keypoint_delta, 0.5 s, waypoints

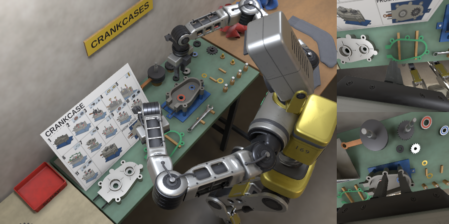R 44 1146 982, 0 100 0, 66 0 75, 28. L -58 1150 636, 0 100 0, 86 0 51, 0. Base. Camera 1282, 0 83 56, 100 0 0

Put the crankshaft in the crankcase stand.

R397468549500501501500501501 L500500500 B500500500
